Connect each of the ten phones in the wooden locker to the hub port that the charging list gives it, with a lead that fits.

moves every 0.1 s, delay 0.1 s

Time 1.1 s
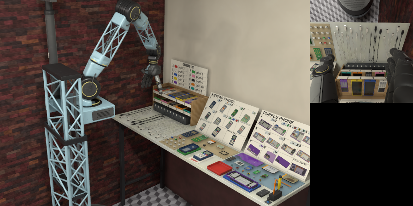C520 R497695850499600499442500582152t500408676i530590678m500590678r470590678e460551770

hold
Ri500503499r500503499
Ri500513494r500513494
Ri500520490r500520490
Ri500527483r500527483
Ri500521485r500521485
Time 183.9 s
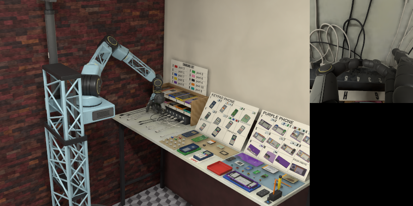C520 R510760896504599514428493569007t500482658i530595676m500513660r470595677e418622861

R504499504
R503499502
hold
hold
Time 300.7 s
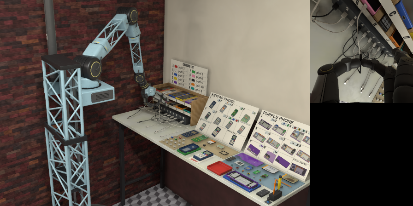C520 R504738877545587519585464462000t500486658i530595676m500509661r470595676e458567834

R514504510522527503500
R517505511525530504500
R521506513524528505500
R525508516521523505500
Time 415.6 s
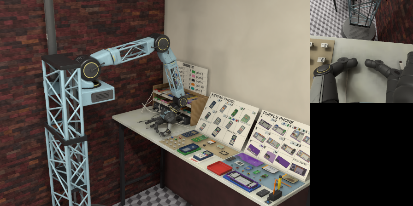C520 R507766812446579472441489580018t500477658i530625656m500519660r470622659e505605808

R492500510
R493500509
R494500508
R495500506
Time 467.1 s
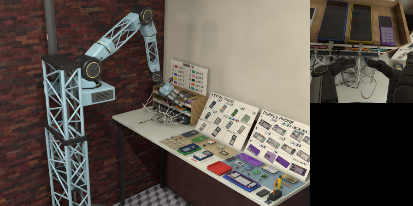C520 R535724870551580531562490422025t500475658i530625657m500524660r470624657e478562814

R467480479477470490500m500495500
R469483482475469490500t500502500m500496500
R473487486476471490500t500500499i500499501m500496498r500499501
R475489488477472491500t500499500i500501500m500499500r500501500
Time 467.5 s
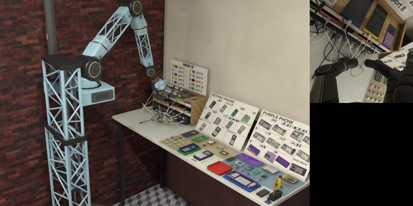C520 R523717862550582527584462460015t500479658i530625657m500518660r470624657e461551819

R477492490476472493500t500499500m500499500
R478493491476473494500t500504498i500497503m500492497r500496504e449495522
R479495493476473494500t500502500i500499501m500500501r500499501e452499521
R480497494475472495500m500502501r500502498e452502521
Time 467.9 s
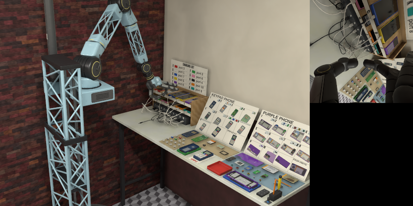C520 R512713858549585518585449514008t500481657i530623658m500513658r470622659e438547828

R481499495474471496500r500503497e451506522
R480500497473469498500i500501499
R478502498471467500500
R478505499469465502500r500503497
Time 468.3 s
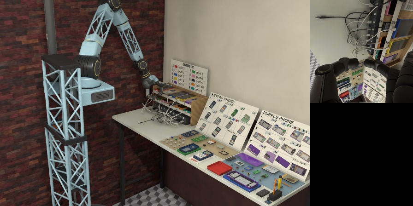C520 R505713856545589509570458559012t500481658i530624658m500517660r470622659e425548834

R478507501468464504500
R479511502468464508500r500504496
R480514504469464511500i500502498
R481518506471464516500
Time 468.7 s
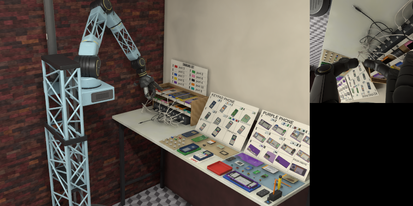C520 R495717856536593488525503597013t500481658i530623658m500517660r470622659e411556842

R482522508472465520500
R484525508477469524500e547520506
R486528508482474526500e550524506
R487529508486478527500e555528504
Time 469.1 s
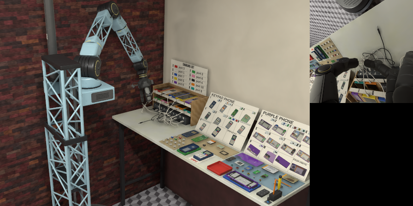C520 R488726859516594469475534591013t500481658i530623659m500517660r470622659e426563845

R489533508491481530500e558535504
R490538509495485533500e558544505
R490542508499488534500e560551503
R490545508502492534500e559558501
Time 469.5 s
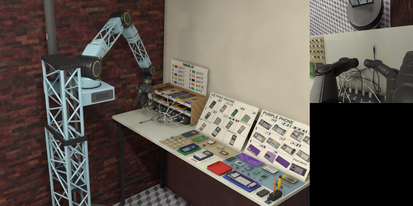C520 R483740862485591461441524577013t500481658i530623659m500517660r470622659e447580847

R492546506505495533500e561561495
R494543504507499530500e560559489
R496538502507501524500e554552484
R497526501505502515500e535535487
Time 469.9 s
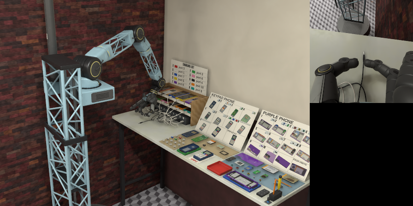C520 R479755864456582464433496574013t500481658i530623659m500517660r470622659e464597846

R498516501503502506500e517518493
R498507502e506505497
R499504501e502502499
R500503500e501502500
